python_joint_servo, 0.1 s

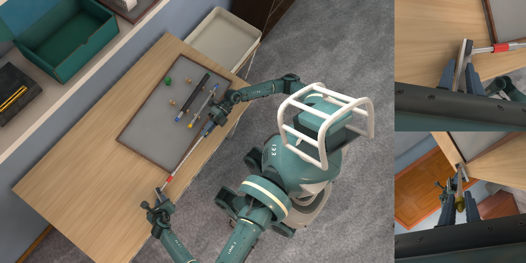R joints 40 31 -59 107 -83 41 60, 395 74 114, 0 96 -29, -32 -28 -91, 17. L joints 50 100 -82 111 -52 30 -36, 369 404 34, 45 -46 -77, -35 -88 32, 21. Torso joints 296. Base. Camera 149 535 1420, 20 -32 -93, -78 -62 5
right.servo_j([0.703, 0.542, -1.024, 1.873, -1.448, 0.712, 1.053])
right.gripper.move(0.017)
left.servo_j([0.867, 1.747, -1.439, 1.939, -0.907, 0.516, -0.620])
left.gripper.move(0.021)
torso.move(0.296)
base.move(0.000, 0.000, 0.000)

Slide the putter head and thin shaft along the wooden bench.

right.servo_j([0.710, 0.542, -1.027, 1.870, -1.449, 0.720, 1.067])
right.gripper.move(0.007)
left.servo_j([0.872, 1.763, -1.420, 1.955, -0.918, 0.535, -0.594])
